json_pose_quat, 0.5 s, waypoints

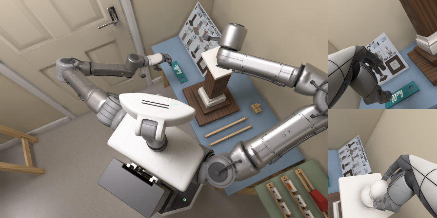R 564 -25 1210, -1 -1 -100, 99 14 -1, 29, tips 13 19 134, 16 80 135, 7 48 67, -11 46 60. L 542 301 859, 31 -21 -93, -76 53 -37, 54, tips 13 -16 134, 25 -86 135, 6 -86 135, -11 -86 131. Base. Camera -39 -141 1997, 27 25 -93, 51 -85 -8
{"right": {"position": [0.564, -0.025, 1.210], "rotation": [0.002, -0.655, -0.756, 0.007], "gripper": 0.029, "thumb": [0.013, 0.019, 0.134], "index": [0.016, 0.080, 0.135], "middle": [0.007, 0.048, 0.067], "ring": [-0.011, 0.046, 0.060]}, "left": {"position": [0.542, 0.301, 0.859], "rotation": [0.088, -0.454, 0.871, -0.168], "gripper": 0.054, "thumb": [0.013, -0.016, 0.134], "index": [0.025, -0.086, 0.135], "middle": [0.006, -0.086, 0.135], "ring": [-0.011, -0.086, 0.131]}, "base": [0.000, 0.000, 0.000]}

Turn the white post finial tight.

{"right": {"position": [0.562, -0.025, 1.210], "rotation": [-0.003, -0.353, -0.936, 0.006], "gripper": 0.034, "thumb": [0.013, 0.016, 0.134], "index": [0.016, 0.082, 0.135], "middle": [0.007, 0.048, 0.068]}, "left": {"rotation": [0.088, -0.452, 0.871, -0.171], "middle": [0.006, -0.085, 0.135]}}
